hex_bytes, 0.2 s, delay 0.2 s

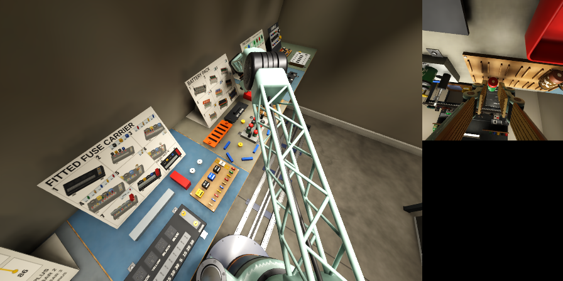R 387 616 763, 66 59 -47, 59 0 81, 29. Base. Camera 1513, 0 80 60, 100 0 0

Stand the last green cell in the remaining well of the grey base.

8277FF81E800800800D63800800800
